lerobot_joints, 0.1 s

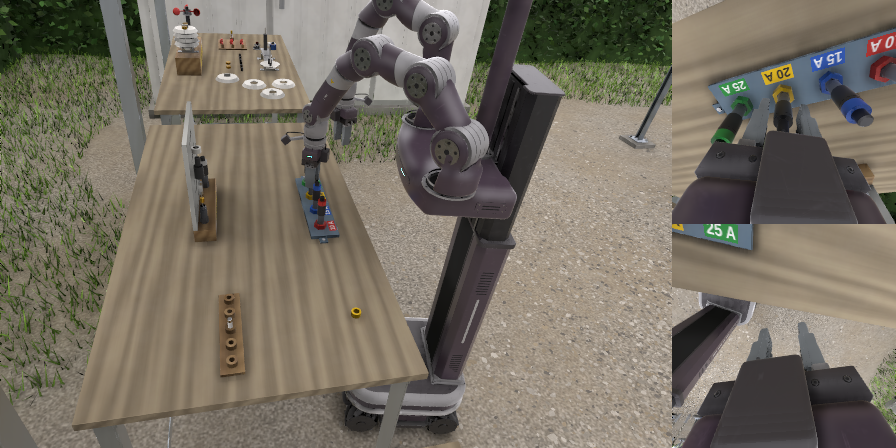R joints 32 3 55 103 0 19 -65, 299 -338 121, -1 1 -100, 55 -84 -1, 39. L joints -43 43 29 74 -1 34 -152, 392 -118 77, 0 0 -100, 26 97 0, 40. Torso joints 812. Base. Camera 386 1118 815, -5 -81 -59, -100 1 8
{"right_j1.pos": 32.0, "right_j2.pos": 2.7, "right_j3.pos": 54.9, "right_j4.pos": 103.3, "right_j5.pos": 0.1, "right_j6.pos": 19.5, "right_j7.pos": -65.2, "right_grip.pos": 42, "left_j1.pos": -42.9, "left_j2.pos": 43.0, "left_j3.pos": 29.2, "left_j4.pos": 73.9, "left_j5.pos": -0.5, "left_j6.pos": 33.7, "left_j7.pos": -151.8, "left_grip.pos": 43, "t1.pos": 811.6, "forward.pos": 0.0, "left.pos": 0.0, "turn_left.pos": 0.0}

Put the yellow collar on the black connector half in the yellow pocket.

{"right_j1.pos": 32.0, "right_j2.pos": 2.7, "right_j3.pos": 54.9, "right_j4.pos": 103.3, "right_j5.pos": 0.1, "right_j6.pos": 19.5, "right_j7.pos": -65.2, "right_grip.pos": 42, "left_j1.pos": -42.8, "left_j2.pos": 42.9, "left_j3.pos": 29.0, "left_j4.pos": 73.9, "left_j5.pos": -0.5, "left_j6.pos": 34.0, "left_j7.pos": -151.3, "left_grip.pos": 49, "t1.pos": 811.6, "forward.pos": 0.1, "left.pos": 0.0, "turn_left.pos": 0.0}
